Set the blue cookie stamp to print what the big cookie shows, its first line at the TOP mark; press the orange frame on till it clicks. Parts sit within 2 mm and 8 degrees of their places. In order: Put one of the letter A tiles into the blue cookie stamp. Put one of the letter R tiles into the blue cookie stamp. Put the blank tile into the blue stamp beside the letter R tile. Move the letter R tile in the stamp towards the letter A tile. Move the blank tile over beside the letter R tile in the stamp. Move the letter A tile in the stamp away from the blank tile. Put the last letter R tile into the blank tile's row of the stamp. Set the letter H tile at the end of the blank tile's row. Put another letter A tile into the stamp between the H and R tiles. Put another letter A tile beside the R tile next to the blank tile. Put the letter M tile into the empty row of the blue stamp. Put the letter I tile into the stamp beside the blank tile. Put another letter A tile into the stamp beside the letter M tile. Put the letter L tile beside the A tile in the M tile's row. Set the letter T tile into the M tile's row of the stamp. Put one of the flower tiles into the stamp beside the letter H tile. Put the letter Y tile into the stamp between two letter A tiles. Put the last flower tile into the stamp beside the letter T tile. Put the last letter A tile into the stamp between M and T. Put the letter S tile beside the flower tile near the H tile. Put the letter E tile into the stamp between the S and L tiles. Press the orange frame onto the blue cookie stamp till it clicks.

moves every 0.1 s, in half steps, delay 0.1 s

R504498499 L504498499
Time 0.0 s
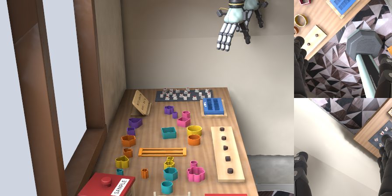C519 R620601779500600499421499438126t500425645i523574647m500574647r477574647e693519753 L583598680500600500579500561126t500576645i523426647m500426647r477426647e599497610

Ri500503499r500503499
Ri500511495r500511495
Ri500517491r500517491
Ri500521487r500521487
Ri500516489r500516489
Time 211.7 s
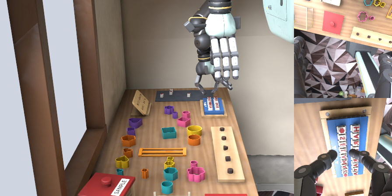C519 R560662720510599496599490493021t500480645i523603629m500518647r477600631e591546768 L543580531500600500492500600126t500576645i523426647m500426647r477426647e610479506

Rt500492503m500508502
Rt500474506m500526505
Rt500459504m500544503
Rt500454498m500546498
Rm500532495
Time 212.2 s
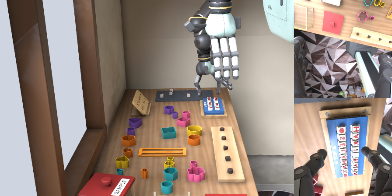C519 R560662720510599496599490493081t500453651i523603629m500551652r477600631e591546768 L543580531500600500492500600126t500576645i523426647m500426647r477426647e610479506

Rt500478494
hold
Rt500494498
R500496496500498500500t500499499m500499499r500502498
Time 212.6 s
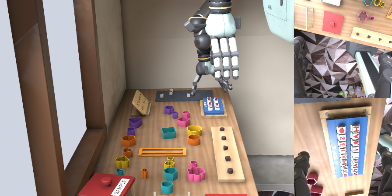C519 R560662720510599496599490493126t500426645i523603629m500574647r477600631e591546768 L543580531500600500492500600126t500576645i523426647m500426647r477426647e610479506

R489488477501490503500t500504500m500495500
R478482451501480503500t500508500m500492500e447500480
R463486423501470503500t500510500m500490500
R452494400501460503500t500510499m500490499r500503497
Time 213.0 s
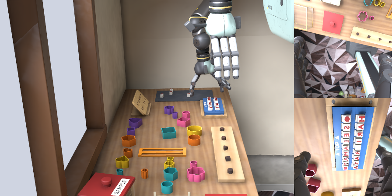C519 R556660712509600497600491503118t500431645i523603629m500567647r477600632e586546766 L543579531500600500492500600126t500576645i523426647m500426647r477426647e610479506

R450500390501456503500t500509499m500490499
R449500389501456503500t500507500m500490500e385514413
R450498392501456503500t500506500m500490500
R448496391500456504500t500506500m500489500
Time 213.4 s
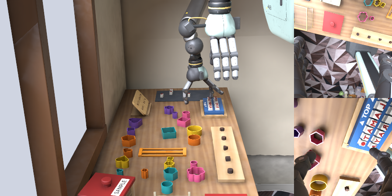C519 R544660688508600501593493535095t500441645i523603629m500554647r477599632e561550751 L543580531500600500492500600126t500576645i523426647m500426647r477426647e610479506

R449498389498456504500t500507500m500489496
R449500389498456504500t500508500m500490493
R448500391498456504500t500508500m500495497e438500388
R450498392498456504500t500509498m500497497
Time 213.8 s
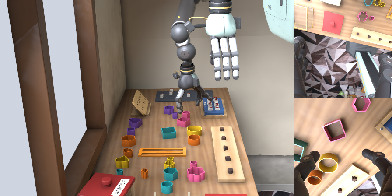C519 R534660667505600502579495561076t500447645i523603629m500541643r477599632e543552729 L543580531500600500492500600126t500576645i523426647m500426647r477426647e610479506

R450498392498456504500t500509494m500499498
R448498391498456504500t500500499m500498499
R447498392498456504500t500502501i500496503m500494498r500501499
R449498393498458504500t500502497i500499500m500500499r500504497
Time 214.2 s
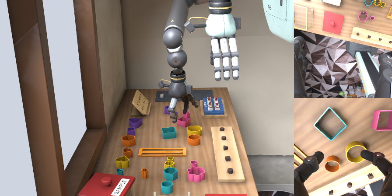C519 R521660640503600502551497586065t500455643i523602629m500538640r477599632e533552704 L543580531500600500492500600126t500576645i523426647m500426647r477426647e610479506

R450498392496456503500t500504499m500500501
R450500394496458503500t500505499i500498502m500498501r500501499
R457510409496464503500t500502497i500502499m500502500r500502498
R465524428496470503500t500503499i500500501m500497499r500499500
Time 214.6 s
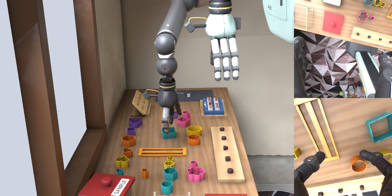C519 R509660616501600501521499598059t500459642i523600631m500536640r477601631e532552679 L543580530500600500492500600126t500576645i523426647m500426647r477426647e610479506

R478542455496480503500t500502499i500495504m500497498r500496503
R488552476499488502500t500499498i500501499m500503500r500502499
R496536491499494502500
Rm500504501
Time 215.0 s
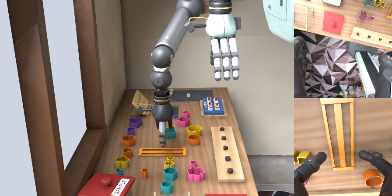C519 R505670606500600500507500600057t500461639i523600632m500536639r477601631e536557663 L543580530500600500492500600126t500576645i523426647m500426647r477426647e610479506

hold
hold
R501498503
hold
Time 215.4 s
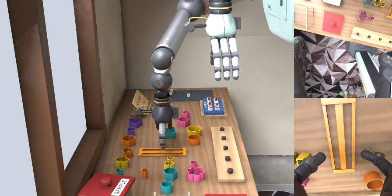C519 R505670606500600499507501600061t500460638i523603629m500539640r477603629e536558662 L543580531500600500492500600126t500576645i523426647m500426647r477426647e610479506

R502508501
R503524499500502500500
R504532500
R504530502
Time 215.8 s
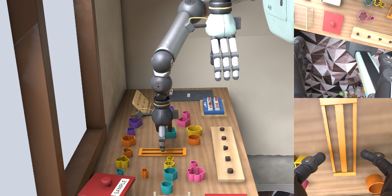C519 R504673606500600499507501600061t500460638i523603629m500539640r477603629e537560661 L543580530500600500492500600126t500576645i523426647m500426647r477426647e610479506

R502522501
R504516502
R503512504t500502497m500499498
R501508503t500504499i500499501m500494499r500499501
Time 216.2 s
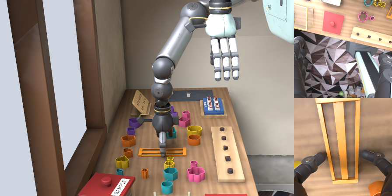C519 R505679606500600499508501600061t500460638i523603629m500538640r477603629e539564658 L543580530500600500492500600126t500576645i523426647m500426647r477426647e610479506

R502506501t500501498i500500499m500499498r500500499
R502506501t500503494i500500499m500497494r500500499
R503506504t500506492i500501499m500495492r500501499
R503506504t500509494m500495496
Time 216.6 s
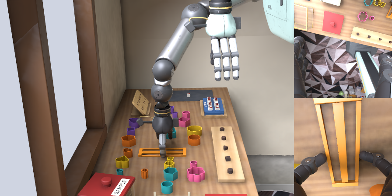C519 R504680605500600499507501600054t500463634i523602629m500535635r477602629e540566657 L543580530500600500492500600126t500576645i523426647m500426647r477426647e610479506

R501502503t500503503i500500501m500496502r500500501
Rt500499506i500497503m500495503r500497503
Ri500494505r500494505
Rm500494500
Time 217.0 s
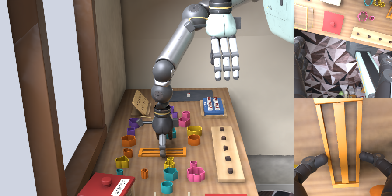C519 R504681605500600499508501600052t500465634i523602630m500534635r477602630e540566657 L544580530500600500492500600126t500576645i523426647m500426647r477426647e610479506

Ri500495504r500495504
R503502504t500501501i500495504r500495504
R503502504
R503502504
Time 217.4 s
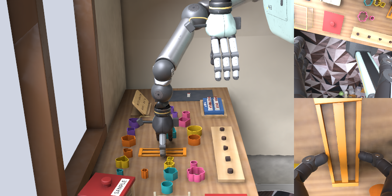C519 R504680606500600499507501600051t500465635i523595635m500534636r477595635e540566658 L543580531500600500492500600126t500576645i523426647m500426647r477426647e610479506

R503500504
hold
R502498501
hold
R504496502t500502498m500496497
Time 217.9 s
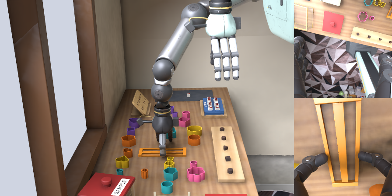C519 R504680606500600499507501600051t500465635i523594636m500533636r477594636e539565658 L543580531500600500492500600126t500576645i523426647m500426647r477426647e610479506

R503494504m500496497
R503488504
R504480502t500503498i500499500m500496498r500499500
R502470501i500498501m500495498r500498501
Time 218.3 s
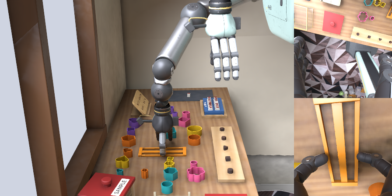C519 R504679606500600499508501600048t500465634i523594636m500531633r477594636e539565658 L543580530500600500492500600126t500576645i523426647m500426647r477426647e610479506

R501460503t500504498i500497502m500494497r500497502
R509452513500506500500t500505498i500497502m500492497r500497502
R519446530498514499500t500507497i500496502m500492496r500496502
R533450555498522499500i500496502m500491496r500496502
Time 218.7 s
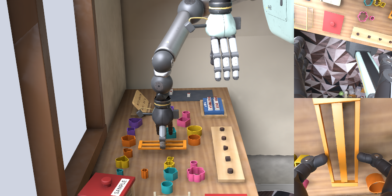C519 R505671606499600499509501600049t500464633i523591638m500531633r477591638e536559663 L543580530500600500492500600126t500576645i523426647m500426647r477426647e610479506

R545460579500532500500t500508497i500496502m500489495r500496502
R552474591500538500500i500497502m500488495r500497502
R554488592500540500500t500509497i500497502m500487495r500497502
R557498592501540498500t500510496i500496502r500496502e505502592
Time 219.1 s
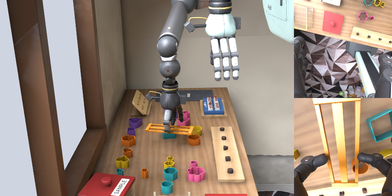C519 R513662622499600499531501595049t500465633i523586641m500531632r477586641e532554685 L543580531500600500492500600126t500576645i523426647m500426647r477426647e610479506

R557500592501540498500i500496503m500485494r500496503e511500593
R552498591500538500500t500511496i500495503r500495503
R554500592500538500500
R556500593501540498500
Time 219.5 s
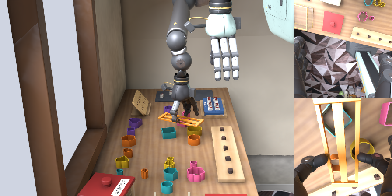C519 R525662641499600499558501581049t500465633i523582643m500531632r477582643e534555706 L543580530500600500492500600126t500576645i523426647m500426647r477426647e611479506

R552498591501540498500
R552498591500538500500i500498501r500498501
R555500591500538500500
R555500591500540500500
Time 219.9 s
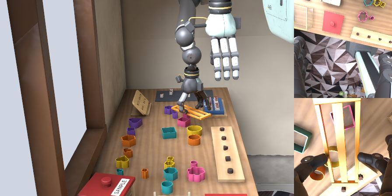C519 R537662661499600500580501560049t500465633i523579645m500531632r477579645e542555727 L543580531500600500492500600126t500576645i523426647m500426647r477426647e610479506

R554498592499540497500
R553498590499540497500e566484583
R553498590500538500500
R553498590500538500500
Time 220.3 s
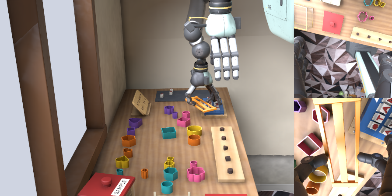C519 R548662682500600500594500533049t500465633i523578645m500531632r477578645e557554746 L543580531500600500492500600126t500576645i523426647m500426647r477426647e610479506

R555500591501540498500
R548502583500536500500
R541510570500530500500
R532520552500522500500
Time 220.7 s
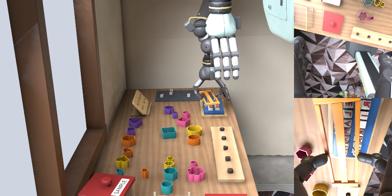C519 R559662701500600500600500505049t500465633i523578645m500531632r477578645e577551762 L543580531500600500492500600126t500576645i523426647m500426647r477426647e610479506

R520530532502514501500
R510526516502508501500
R504512504
hold
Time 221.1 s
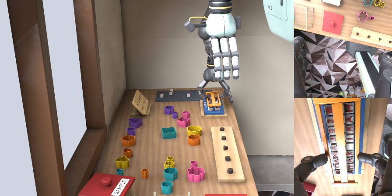C519 R564668709500600501600500492049t500465633i523578645m500531632r477578645e585551766 L543580531500600500492500600126t500576645i523426647m500426647r477426647e610479506

hold
hold
hold
R502506501501500503500
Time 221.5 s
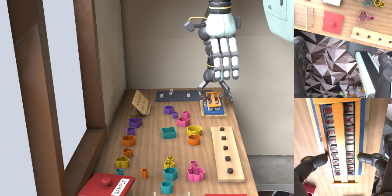C519 R564668709499600501600501492049t500465633i523578645m500531632r477578645e585551766 L543580531500600500492500600126t500576645i523426647m500426647r477426647e610479506

R502512501499500506500
R504510500
R504506502
R502506501
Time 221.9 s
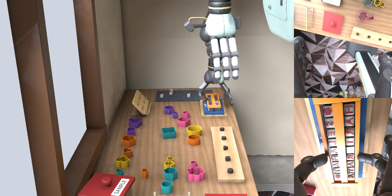C519 R564670709497600500600503492049t500465633i523578645m500531632r477578645e586551766 L543580531500600500492500600126t500576645i523426647m500426647r477426647e610479506

R503506499
R501506498
R500506500
R502508501
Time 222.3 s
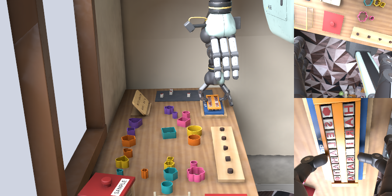C519 R564672709497600500600503492049t500465633i523578645m500531632r477578645e586552766 L543580531500600500492500600126t500576645i523426647m500426647r477426647e610479506

R503508499
R503506499
R503504499
R502504501
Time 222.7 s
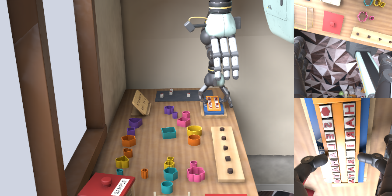C519 R564673709497600500600503492049t500465632i523578645m500532632r477578645e585553765 L543580531500600500492500600126t500576645i523426647m500426647r477426647e610479506

hold
hold
R502508501
R502514501
R502520501
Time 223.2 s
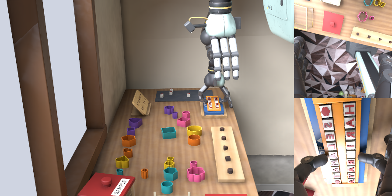C519 R564674709496600500600504492050t500465632i523578645m500532631r477578645e585553765 L543580531500600500492500600126t500576645i523426647m500426647r477426647e610479506

R504524502
R504528502501500498500
R504530502
R504532502
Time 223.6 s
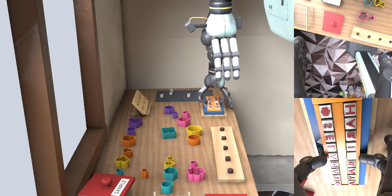C519 R564675709496600501600504492051t500464630i523578645m500533629r477578645e585553765 L544580531500600500492500600126t500576645i523426647m500426647r477426647e610479506

R504532502
R499500502500500500500
L500498504
Rt500510499m500486498
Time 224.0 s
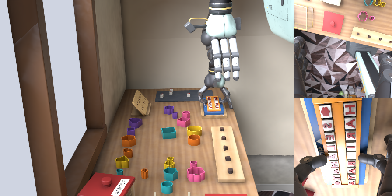C519 R564674709495600501600505492051t500464630i523578645m500532629r477578645e585553765 L543580530500600500492500600126t500576645i523426647m500426647r477426647e610480506

Rt500506500i500502499m500489499r500502499
Rt500503500i500506497m500494500r500506497
R501506503i500509495r500509495
R501504503i500510494r500510494
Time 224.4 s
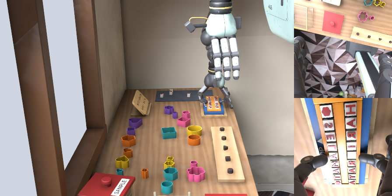C519 R564674709496600501600504492050t500465631i523581644m500533630r477581644e585553765 L544580531500600500492500600126t500576645i523426647m500426647r477426647e610480506

R501502503i500508495r500508495
hold
R501500503i500504498r500504498
R501498503
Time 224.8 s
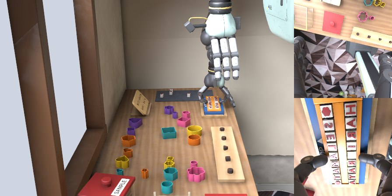C519 R564674709496600500600504492050t500465631i523590638m500533630r477590638e585553765 L543580531500600500492500600126t500576645i523426647m500426647r477426647e610480506

R501496503i500502499r500502499
Rm500494499
Rt500504498i500501499m500492497r500501499
Rt500505498
Rt500506498i500499501m500491497r500499501
Ri500497502m500490496r500497502
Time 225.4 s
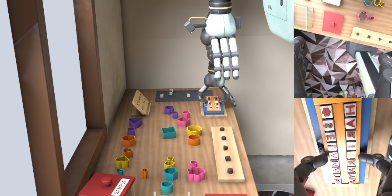C519 R564674710496600501600504492050t500465632i523593637m500533631r477593637e585553765 L543580531500600500492500600126t500576645i523426647m500426647r477426647e610479506

R502496501t500507497m500489496
R502494501i500499501m500488496r500499501
R501492498t500508497i500497502m500487495r500497501
hold
